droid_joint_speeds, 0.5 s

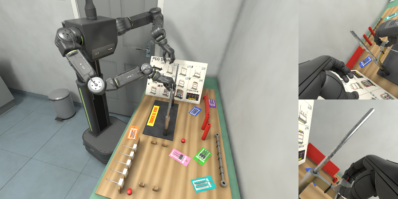R joints 46 8 -58 88 -1 -57 47, 616 78 191, 43 15 -89, 84 30 45, 10, tips 13 28 104, 20 50 105, 6 50 105, -8 36 47, -18 35 43. L joints 121 61 -123 127 59 -63 75, 498 226 293, 5 2 -100, -100 -1 -5, 26, tips 12 -20 104, 20 -58 105, 5 -59 105, -9 -34 55, -18 -33 50. Torso joints 811. Base. Camera 931 -664 706, -43 67 -60, 83 56 4

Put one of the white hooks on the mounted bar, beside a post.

[-0.04, -0.01, -0.02, -0.02, -0.12, 0.03, 0.04, 1.00, 0.000, 0.000, 0.000, 0.000, 0.000, 0.000, 0.000, 0.000, 0.000, 0.000, 0.000, 0.000, 0.000, 0.000, 0.000, 0.00, 0.00, 0.00, 0.00, 0.00, 0.00, 0.00, 0.68, 0.000, 0.000, 0.000, 0.000, 0.000, 0.000, 0.000, 0.000, 0.000, 0.000, 0.000, 0.000, 0.000, 0.000, 0.000, 0.000, 0.000, 0.000, 0.000]
